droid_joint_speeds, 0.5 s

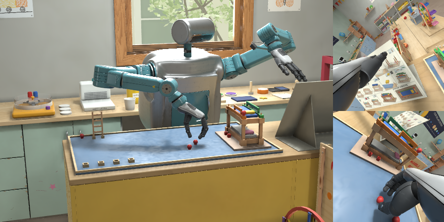R joints 119 54 -107 109 96 -46 1, 542 -167 48, 0 0 -100, 59 80 0, 27, tips 15 26 125, 24 68 126, 7 68 125. L joints 139 44 -98 100 83 -88 68, 579 224 240, 0 0 -100, -97 -23 0, 30, tips 55 -104 75, 27 -143 97, 4 -153 102. Torso joints 176. Base. Camera 2159 -974 591, -89 38 -24, 39 92 -1

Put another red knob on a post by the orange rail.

[-0.02, -0.02, -0.06, -0.01, -0.04, 0.07, 0.01, 0.72, 0.000, 0.000, 0.000, 0.000, 0.000, 0.000, 0.000, 0.000, 0.000, 0.00, 0.00, 0.00, 0.00, 0.00, 0.00, 0.00, 0.70, 0.000, 0.000, 0.000, 0.000, 0.000, 0.000, 0.000, 0.000, 0.000, 0.001, 0.000, 0.000, 0.000]
